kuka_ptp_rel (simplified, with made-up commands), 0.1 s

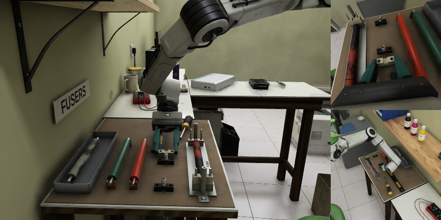R joints -31 80 129 84 -61 -94 22, 749 107 23, -2 73 -68, 100 3 0, 47. Torso joints 424. Base. Camera 698 876 398, 7 -95 -31, -100 -7 0

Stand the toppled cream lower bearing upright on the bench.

PTP_REL {A1 0.04, A2 -0.12, A3 0.03, A4 -0.16, A5 0.04, A6 0.04, A7 0.03}
GRIP(58.2)
